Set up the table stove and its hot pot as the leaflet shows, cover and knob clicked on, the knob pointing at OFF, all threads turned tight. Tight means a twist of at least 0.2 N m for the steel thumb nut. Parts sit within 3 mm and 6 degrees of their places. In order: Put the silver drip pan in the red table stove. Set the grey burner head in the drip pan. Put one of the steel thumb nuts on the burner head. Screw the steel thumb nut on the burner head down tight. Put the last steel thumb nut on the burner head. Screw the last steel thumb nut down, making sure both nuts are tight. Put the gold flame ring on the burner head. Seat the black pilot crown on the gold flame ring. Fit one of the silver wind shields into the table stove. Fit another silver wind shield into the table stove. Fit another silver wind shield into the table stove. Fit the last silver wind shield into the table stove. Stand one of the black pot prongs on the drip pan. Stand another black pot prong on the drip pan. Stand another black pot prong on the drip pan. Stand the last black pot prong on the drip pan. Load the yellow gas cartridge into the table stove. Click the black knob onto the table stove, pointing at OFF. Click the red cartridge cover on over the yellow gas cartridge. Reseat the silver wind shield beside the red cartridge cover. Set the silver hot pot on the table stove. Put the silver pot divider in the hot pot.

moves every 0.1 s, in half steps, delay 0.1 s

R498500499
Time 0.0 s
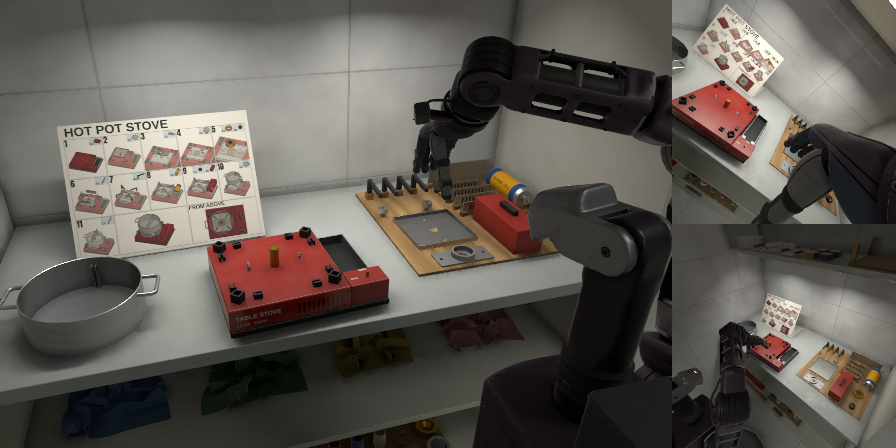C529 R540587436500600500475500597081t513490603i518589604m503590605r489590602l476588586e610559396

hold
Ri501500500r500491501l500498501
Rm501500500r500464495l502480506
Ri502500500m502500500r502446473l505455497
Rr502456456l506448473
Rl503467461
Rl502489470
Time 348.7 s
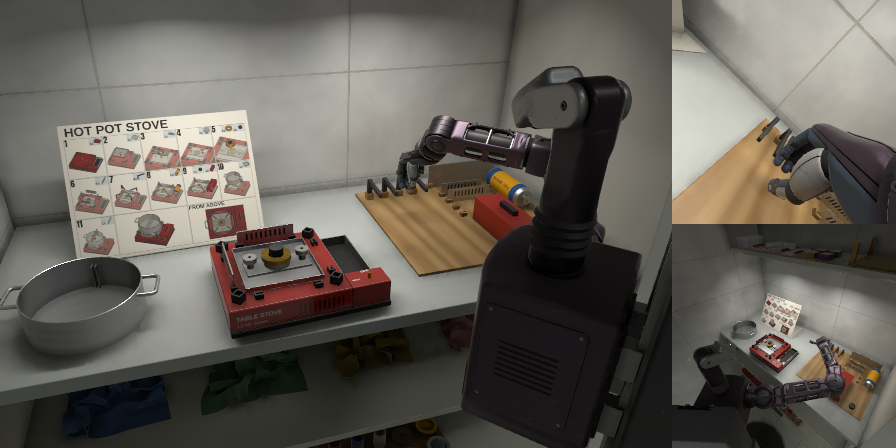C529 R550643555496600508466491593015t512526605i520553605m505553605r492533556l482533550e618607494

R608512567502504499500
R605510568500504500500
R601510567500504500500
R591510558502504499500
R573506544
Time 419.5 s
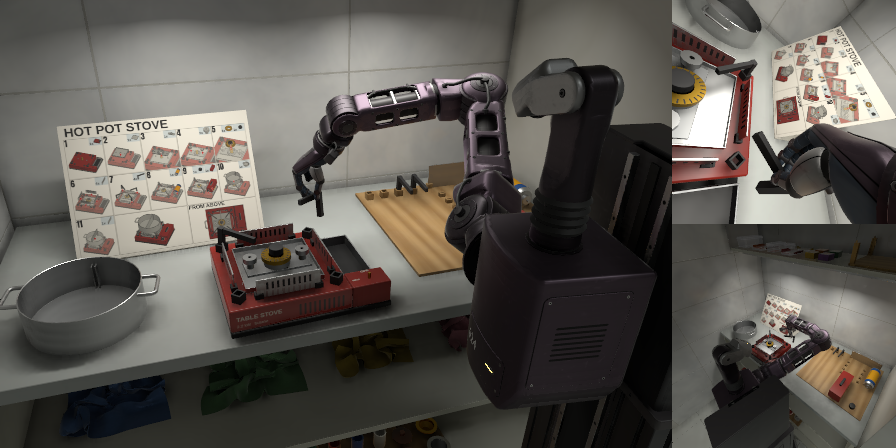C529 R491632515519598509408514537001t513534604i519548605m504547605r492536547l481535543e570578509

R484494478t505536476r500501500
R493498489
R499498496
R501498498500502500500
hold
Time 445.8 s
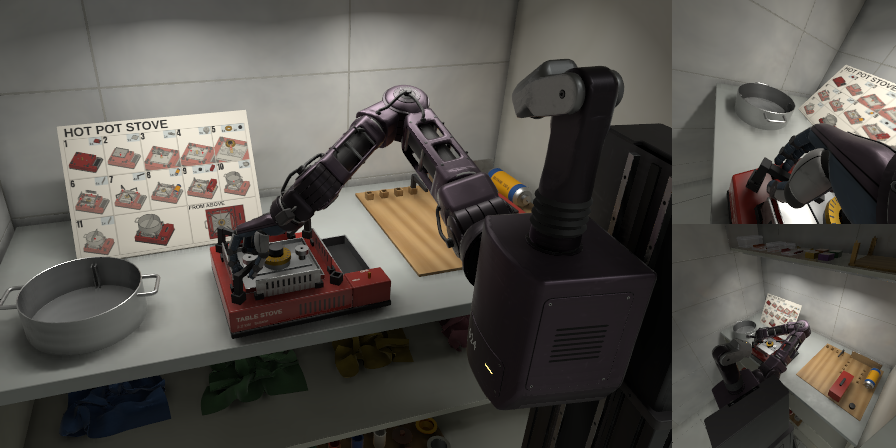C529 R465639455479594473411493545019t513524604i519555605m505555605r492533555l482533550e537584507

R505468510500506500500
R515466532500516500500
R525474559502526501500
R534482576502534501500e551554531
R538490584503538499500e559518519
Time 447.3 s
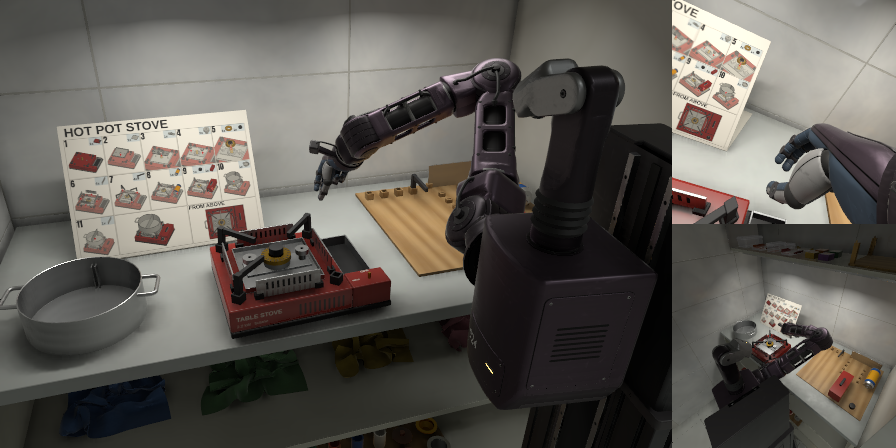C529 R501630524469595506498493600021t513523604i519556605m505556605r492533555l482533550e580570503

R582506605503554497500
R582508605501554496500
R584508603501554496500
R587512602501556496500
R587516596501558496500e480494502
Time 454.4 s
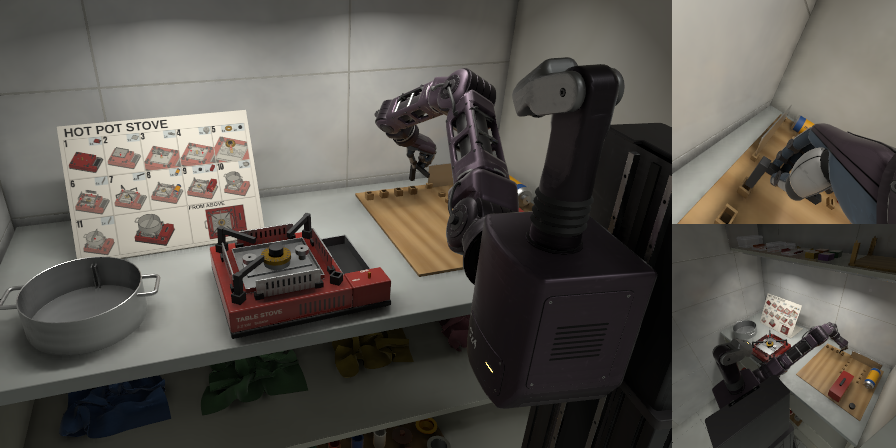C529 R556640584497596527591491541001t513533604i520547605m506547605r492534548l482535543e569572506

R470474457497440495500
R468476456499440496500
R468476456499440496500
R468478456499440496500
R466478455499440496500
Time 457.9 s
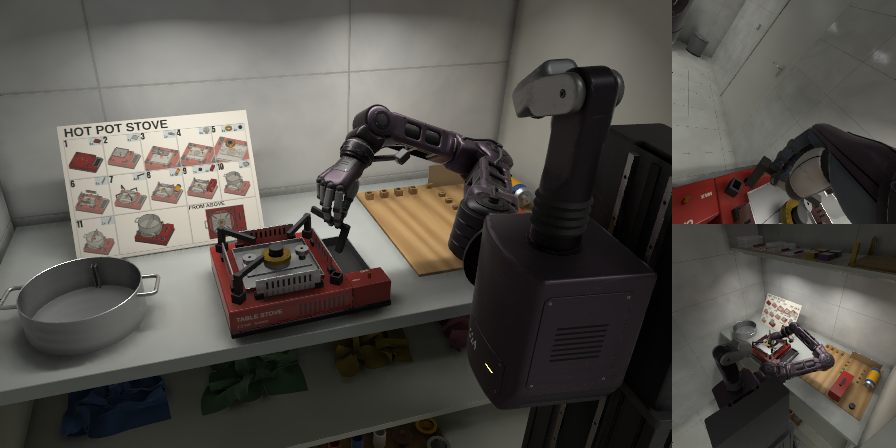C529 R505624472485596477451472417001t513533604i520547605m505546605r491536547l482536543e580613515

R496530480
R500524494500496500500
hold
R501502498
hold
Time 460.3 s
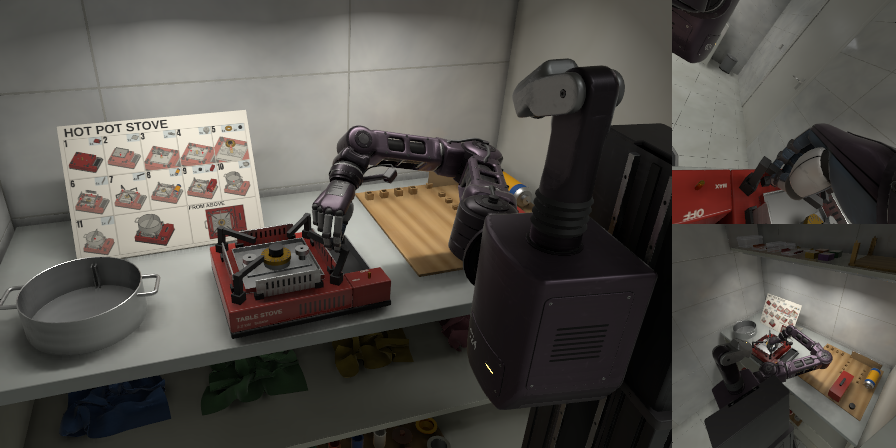C529 R504635470494597476464475410002t513532604i519547605m505546605r491536547l482536543e573612516

R482504492508500475500
R484504491507500477500
R486504491508500482500
hold
hold
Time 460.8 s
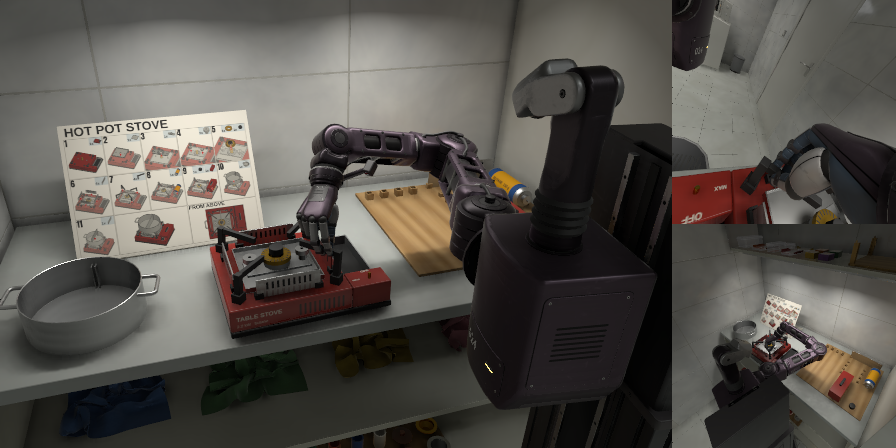C529 R501636468512598483461489409002t513532604i519546605m505546605r491536547l482536543e563610517

R501498498
R499498497500500500500
hold
hold
hold
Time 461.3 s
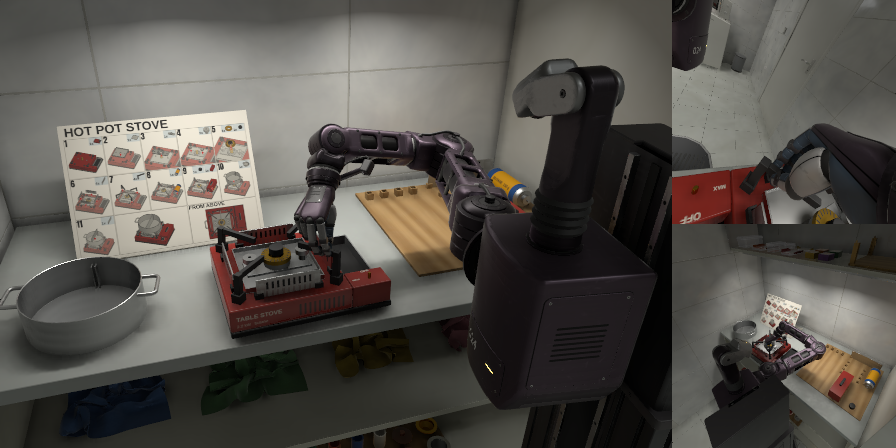C529 R500636468513598483461490409002t513532604i519546605m505546605r491536547l482536543e562610517

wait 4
R501500498
hold
Rt505537476m499482489
hold
hold
R501506498501500498500
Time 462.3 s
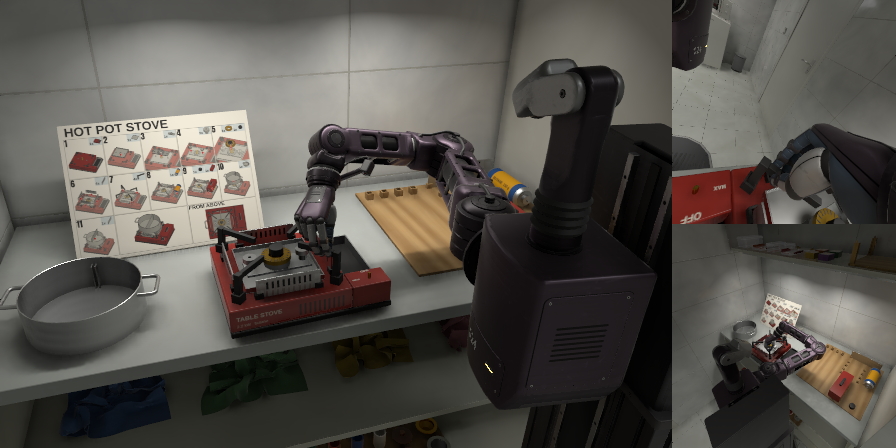C529 R500636468513598483461490409002t513532604i519546605m505546605r491536547l482536543e563610517

R499512497
R497516497501500498500
R497514497
R499508497501502498500
hold
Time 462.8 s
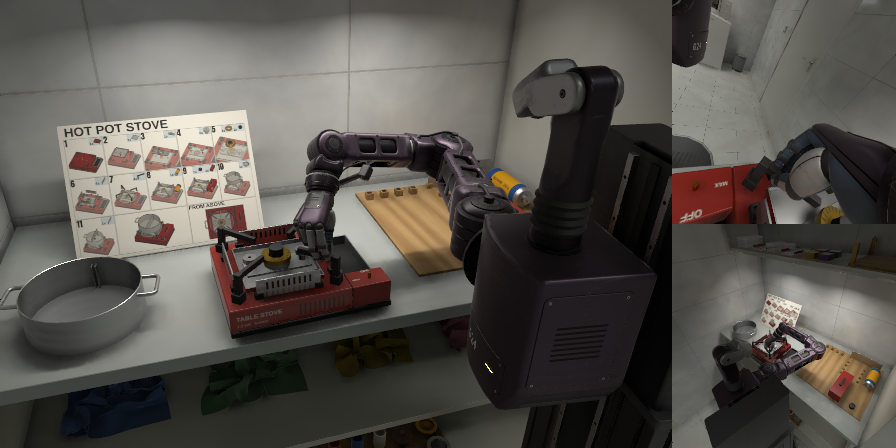C529 R500639468515598484461491409002t513532604i519546605m505546605r491536547l482536543e562610517

hold
Rt503530484i497483491m499486492
Rt501511496i499494498m500495498
Rt500499500i500501500m500501500
Rt500497500i501503500m500503500
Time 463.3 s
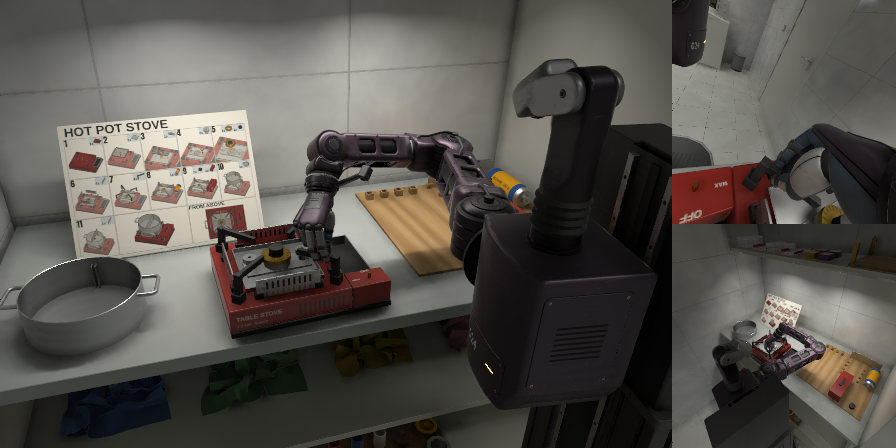C529 R500639468515597484460491409002t512532604i519547605m505546605r491536547l482536543e562610517

Rt500496500i500505500m500505500
Rt500493500i500508500m500508500r500499504l500499503
Ri500506500m500506500r500499503l501498504
Rt500497500i501503500m500503500r500498506l501497504
Rr500500503l501499504
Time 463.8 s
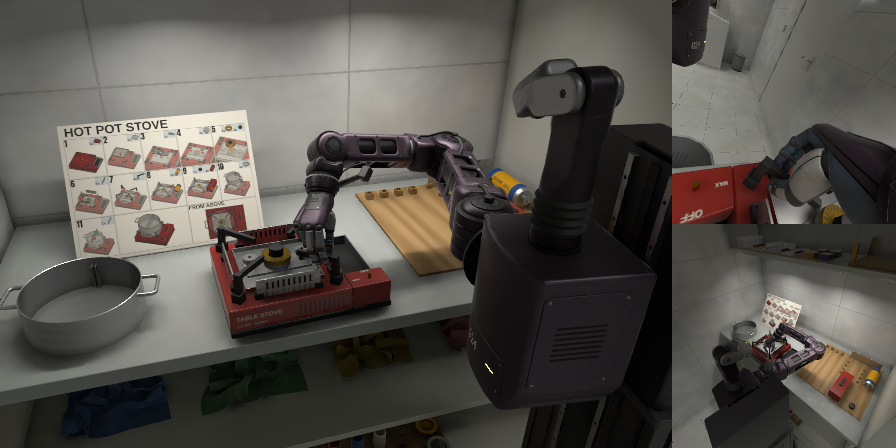C529 R500640468515597484460491409018t512524604i519555605m505554605r491535550l482535545e562610517

Rr500500503l500500503
hold
Rr500500502l500500501
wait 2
R501486498t500488500i500512500m500512500l500500501
R502468501t500476500i500524500m500524500r500499501
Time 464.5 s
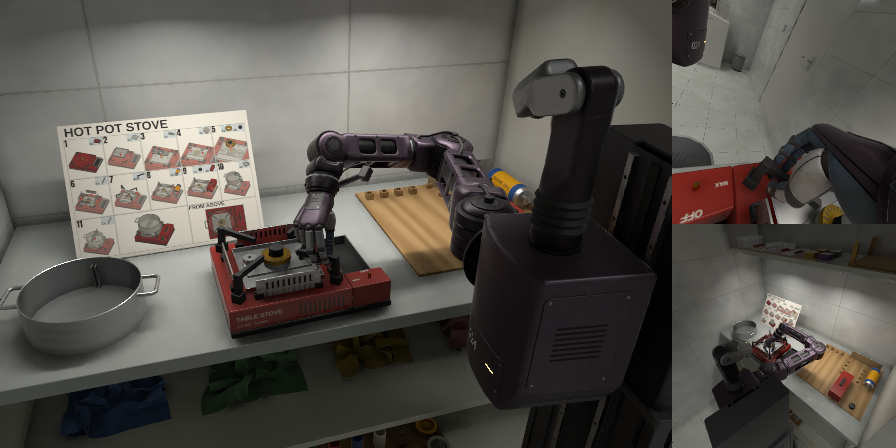C529 R500639468515597484460491409019t512524604i520555605m505555605r491534555l482533549e562610517

R506450513500504500500
R517444533501512498500
R533462572503528497500
R549488607503540497500e612440484
R557504622503546497500e619420472
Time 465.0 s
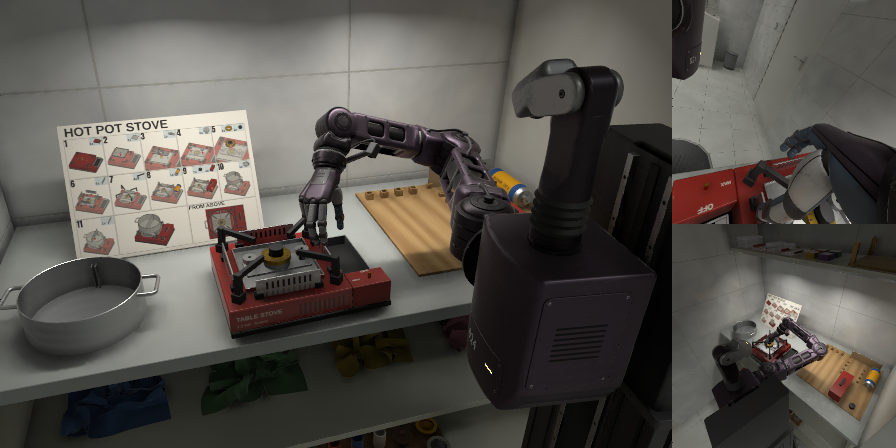C529 R505629479514597482447492415066t512500604i520579605m505579605r491534556l482533550e575604515

R557504622503546497500e598420463
R557504622504546495500e574446465
R558506624504548495500e560472471
R562506619504550495500
R569508617504554495500
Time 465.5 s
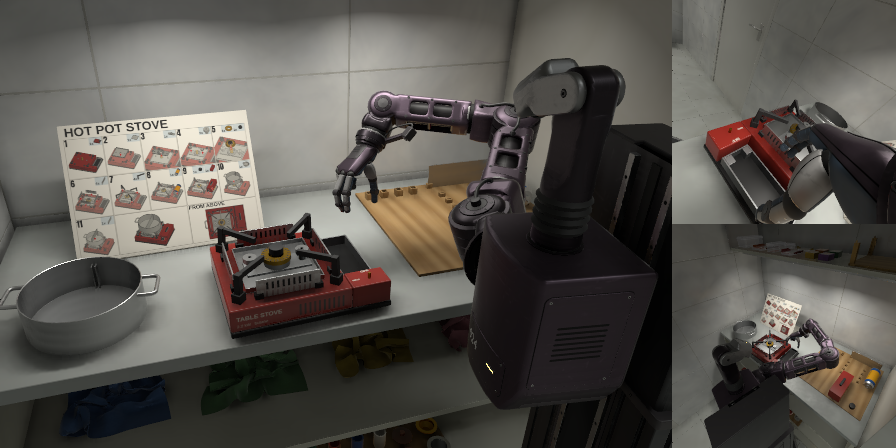C529 R518630508509597480420495441066t512500604i520579605m505579605r491533556l482533550e593592509

R573508606502558494500
R578508597500560494500
R580506585500560494500
R583506575502562494500
R583506569500562494500
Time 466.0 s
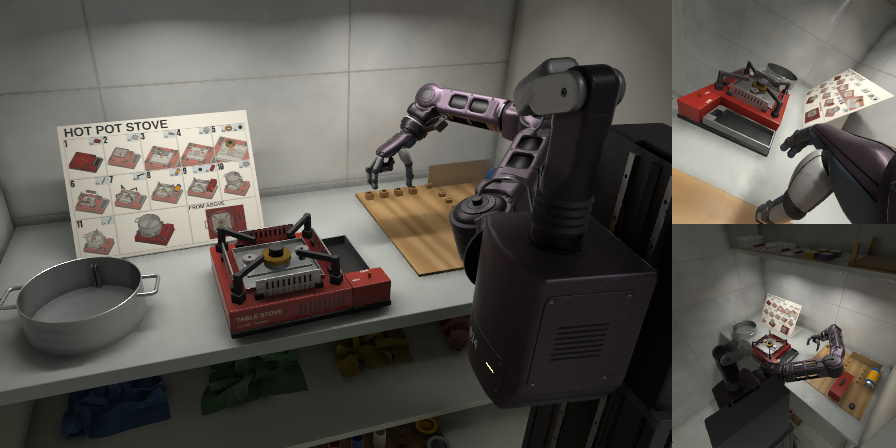C529 R540632538501597477400500494066t512500604i520579605m505579605r491533556l482533550e607591500

R584506565499562496500
R582506565499562496500
R582506565499562496500e526522483
R582504565497562495500e526564492
R583506563497562497500e519574500
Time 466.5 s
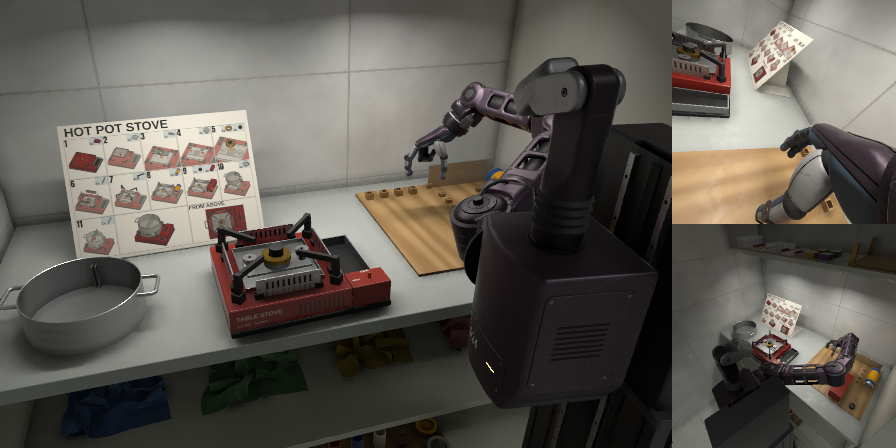C529 R562633555492597477412504547066t512500604i520579605m505579605r491533556l482533550e614596495

R583506563497564497500e511552499
R579504560499562496500e502520501
R573504553499562496500e499510502
R569504548497562497500e497510503
R562502541496562499500e499510504
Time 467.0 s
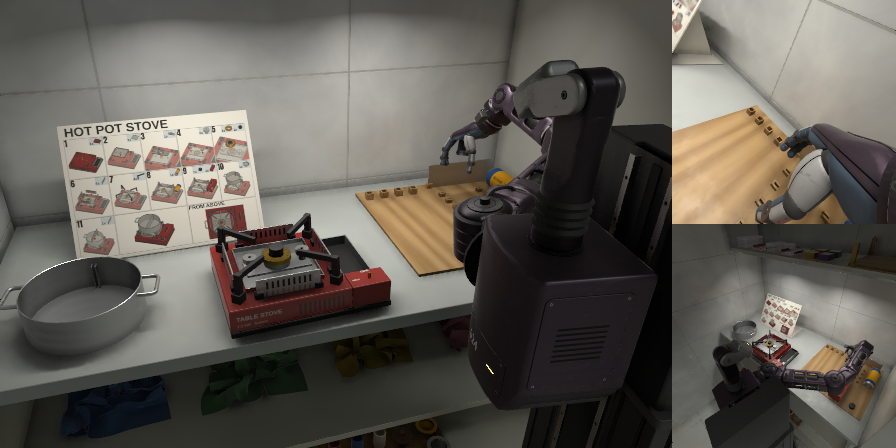C529 R583635571482597482451507587067t512500604i520579605m505579605r491533556l482533550e616603495

R556504535498560499500e500518500
R551504529499562497500e499524502
R545504523499562497500e500524500
R541502517498562499500e500520500
R540502513498562499500e499512504
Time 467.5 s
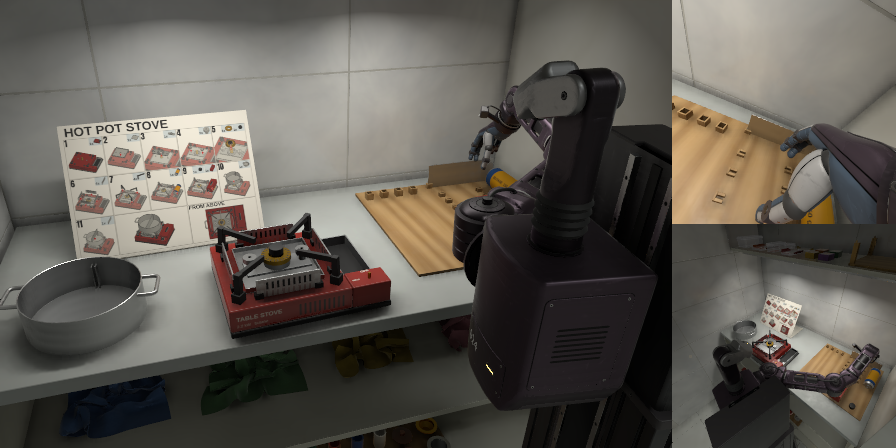C529 R597636580475596491504510599067t512500604i520579605m505579605r491533556l482533550e616608495

R538502512497562501500e497500501
R536502512497562501500
R539502511498562499500
R537502510498562499500
R537502510499562502500e482470517
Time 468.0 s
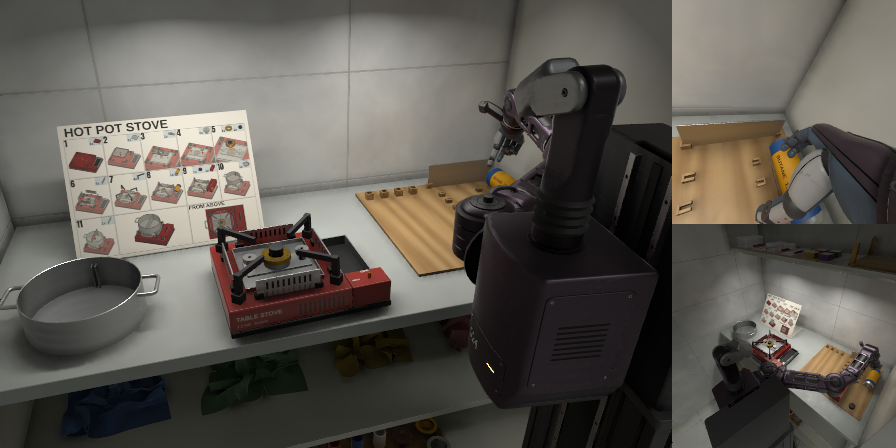C529 R607637583472596502551513585067t512500604i520579605m505579605r491533556l482533550e616606496

R538502512499562502500e473460518
R539502511499560502500e464458526
R537504510500560500500e457472530
R531512508500552500500e457490530
R522522505500538500500
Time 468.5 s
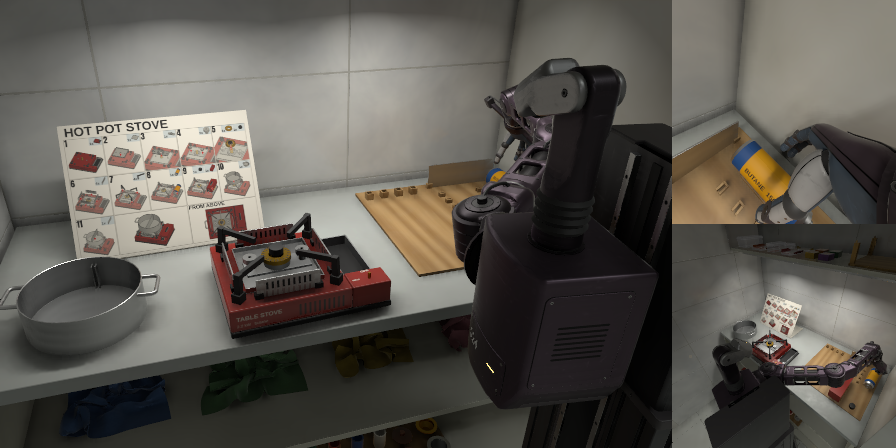C529 R618638587475596516588515546067t512500604i520579605m505579605r491533556l482533550e609598500

R510528501500520500500
R503528499
R499516497
hold
hold
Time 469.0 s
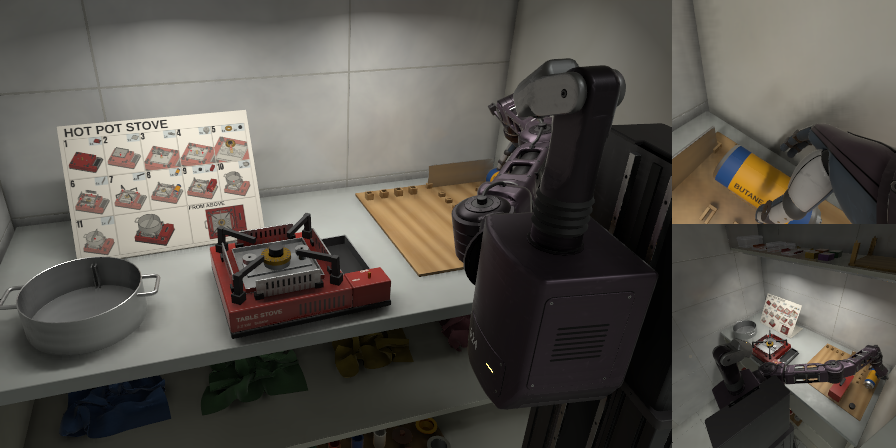C529 R621644589478596520594516529067t512500604i520579605m505579605r491533556l482533550e605600503

hold
hold
hold
R497498495
hold
hold
R497498497
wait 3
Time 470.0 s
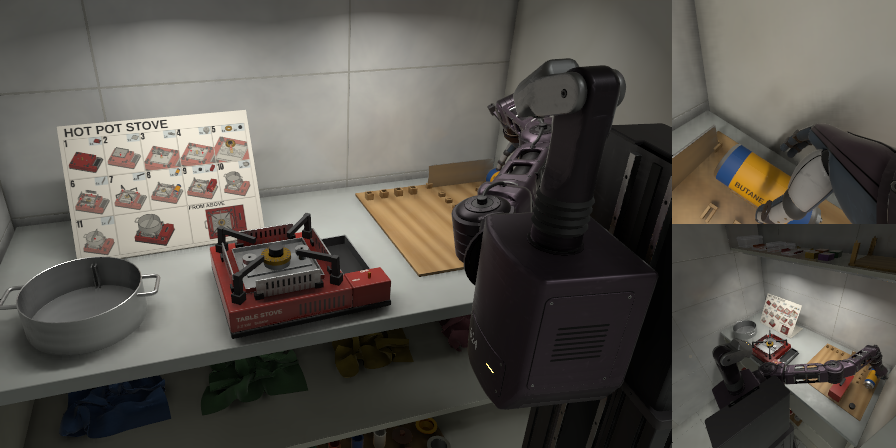C529 R621644588478596520594515530067t512500604i520579605m505579605r491533556l482533550e605600503

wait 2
R499512497500502500500
R499526497
R497538497502500501500
R497544497502500501500
R499538497
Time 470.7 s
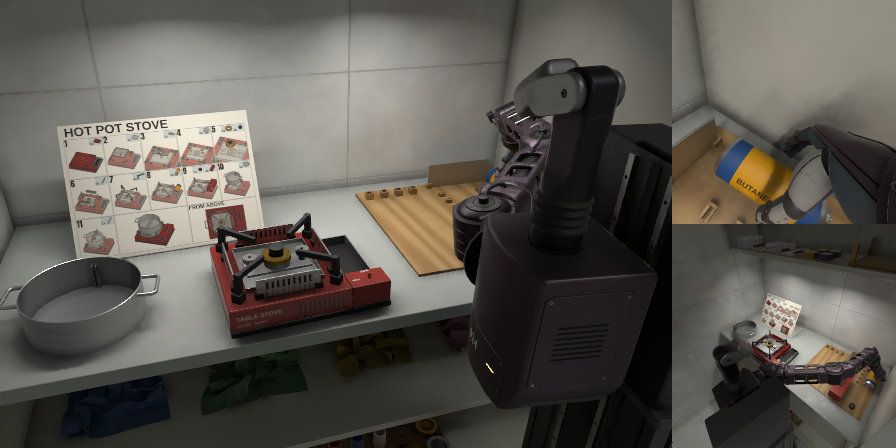C529 R621652589478595521594516529067t512500604i520579605m505579605r491533556l482533550e606604503

R499526497
R497512497
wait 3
R499498497
hold
hold
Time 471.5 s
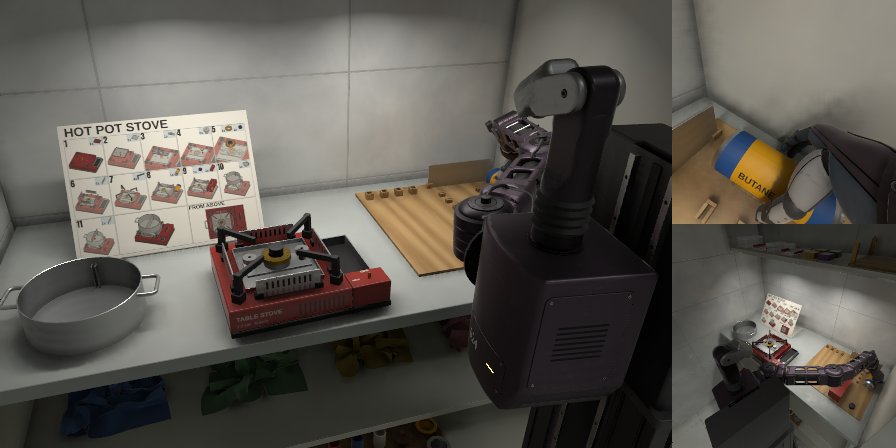C529 R621655589478595521594516529067t512500604i520579605m505579605r491533556l482533550e606607503

Rt500507500i500494500m500494500
Rt500513500i500487500m500488500
Rm500488500
Rt500506500i499498500m500498500
Rt501514499i499497500m500496499r500500498l501500498
Rt502523497i499492500m500492498
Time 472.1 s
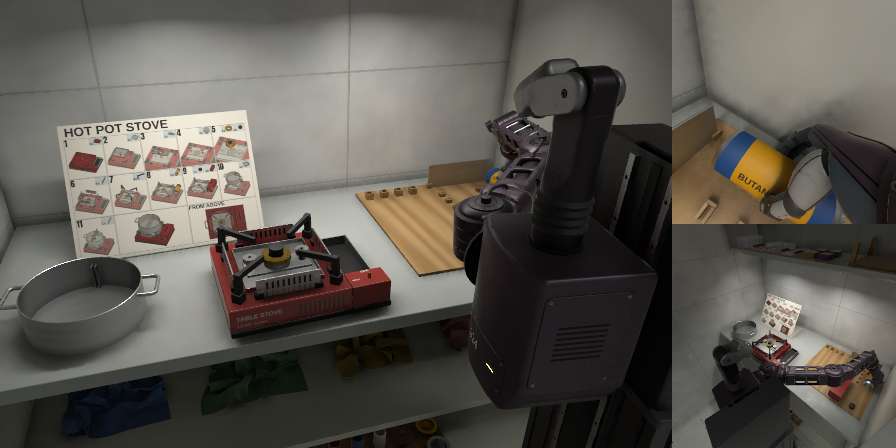C529 R621655589478595521594516529051t512508604i520570605m505571606r491533556l482533550e606607503

Rt502523497i499490500m500490498r500500497
Rt502524496i499488499m500487498l501500498
Rm500487497r500500498
Rr500500498l500500498
Rt501524495r500500498l500500498
hold
Rr500500498l500500498
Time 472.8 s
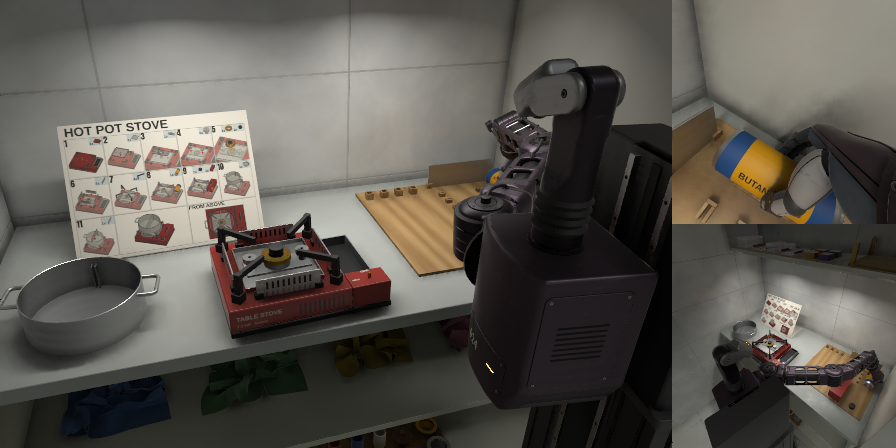C529 R621655589478595521594516529047t513510604i520569606m506570605r492533550l482533545e606607503

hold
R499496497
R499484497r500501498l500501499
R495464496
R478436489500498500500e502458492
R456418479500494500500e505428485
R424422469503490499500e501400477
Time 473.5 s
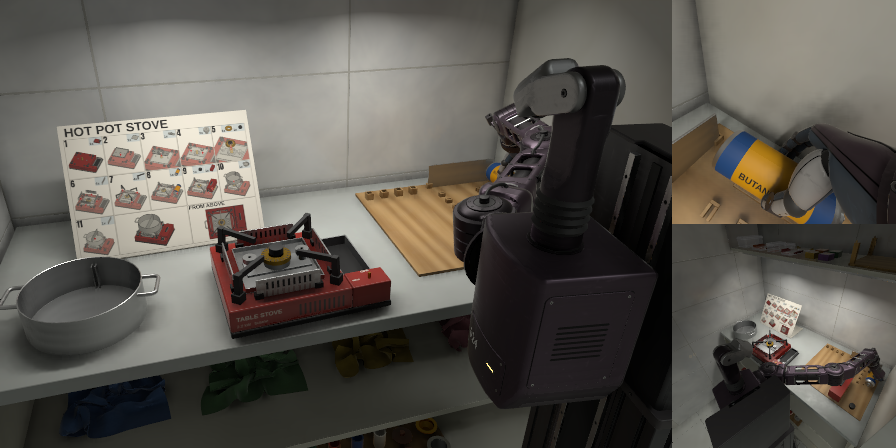C529 R618647588478595520594516530047t512510604i520569606m506570605r492534548l482534544e607598502

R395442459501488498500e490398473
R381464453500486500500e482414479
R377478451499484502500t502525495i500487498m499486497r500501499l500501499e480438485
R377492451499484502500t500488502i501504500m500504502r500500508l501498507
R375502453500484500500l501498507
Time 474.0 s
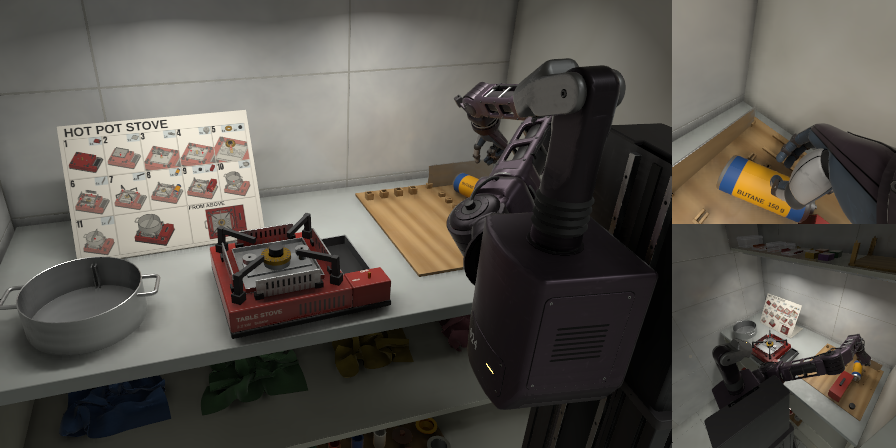C529 R591635578477595519590514541012t514533600i519558604m505558602r492534548l482535543e604577496

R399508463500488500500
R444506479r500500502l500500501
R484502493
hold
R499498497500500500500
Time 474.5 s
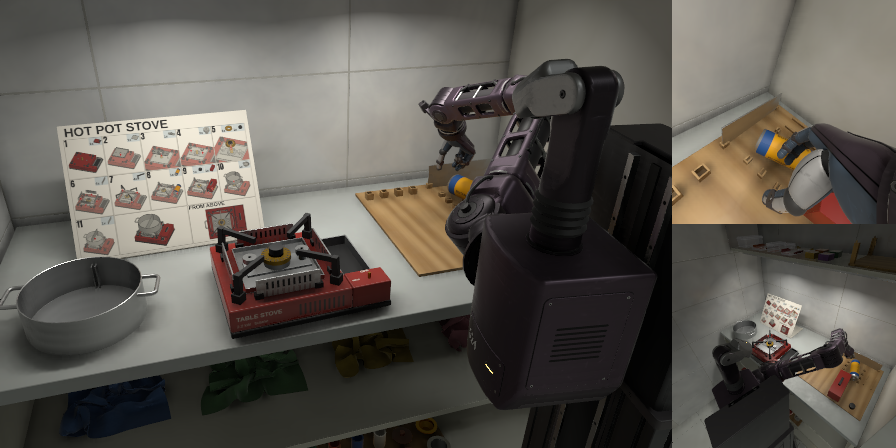C529 R575637572476595517588514546040t513513604i520565605m505566605r492534555l482533550e600574496

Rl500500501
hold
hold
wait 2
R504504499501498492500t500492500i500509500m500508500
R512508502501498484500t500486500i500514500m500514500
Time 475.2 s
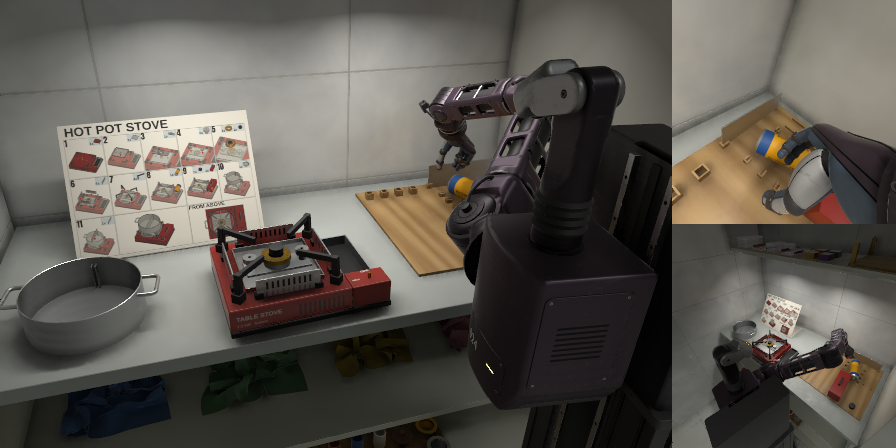C529 R575636572476596517588513546041t513513604i520565605m505566605r492534555l482533550e600574497

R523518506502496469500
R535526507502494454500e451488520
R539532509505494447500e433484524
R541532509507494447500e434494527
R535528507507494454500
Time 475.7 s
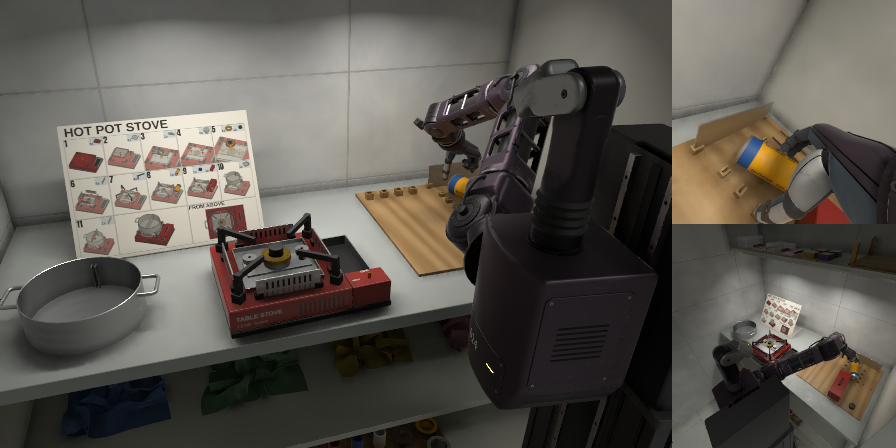C529 R584643574509598519585482550068t513499604i520579605m505579605r492534555l482533550e588572501

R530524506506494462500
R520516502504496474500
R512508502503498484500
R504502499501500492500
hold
